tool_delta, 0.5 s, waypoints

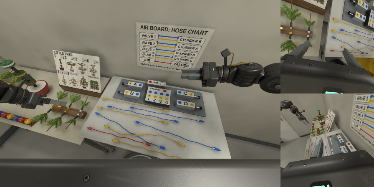R 205 309 351, -90 28 33, 34 0 94, 27. L -440 440 276, 36 88 31, 92 -28 -29, 110. Base. Head 0 53. Camera 650, 0 80 61, 100 0 0

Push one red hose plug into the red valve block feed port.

R500501499500500500500 L576665602480520553500 B500500500
